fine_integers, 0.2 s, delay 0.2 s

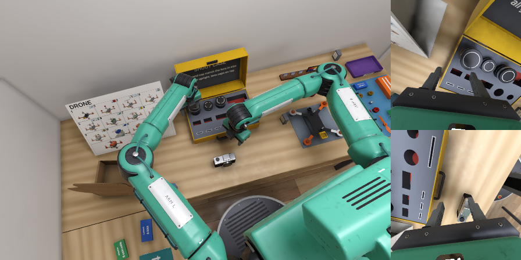R 474 -45 138, 0 0 -100, -98 -22 0, 55. L 700 53 139, 2 0 -100, 0 -100 0, 67. Base. Camera 189 226 1097, 39 -14 -91, -49 -87 -8
47384,-4532,13785,24466,-19653,-2,5546,70013,5327,13950,31412,-26,239,6657,0,0,0

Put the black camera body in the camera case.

43815,2252,10899,19323,-24799,27,5601,62663,14197,14714,31402,-23,156,6657,1,-2,-4
